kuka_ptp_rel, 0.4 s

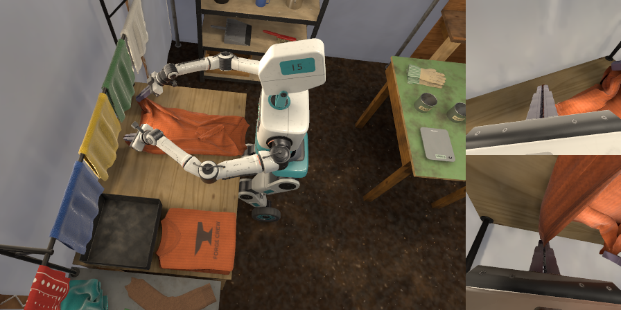R joints 76 22 -67 56 60 -48 19, 790 -137 905, 71 27 -64, -28 95 10, 3. L joints 84 20 -84 54 -112 41 27, 793 114 905, 72 -27 -64, -27 -96 10, 4. Torso joints 282. Base. Camera 264 866 2304, -1 -46 -89, -99 -9 6

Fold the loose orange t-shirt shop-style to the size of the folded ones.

R: PTP_REL {A1 -0.46, A2 -3.51, A3 -4.40, A4 -2.57, A5 -5.47, A6 3.97, A7 5.41}
R: GRIP(1.4)
L: PTP_REL {A1 -1.48, A2 -4.55, A3 -2.77, A4 -2.98, A5 -8.29, A6 -2.33, A7 7.19}
L: GRIP(5.7)
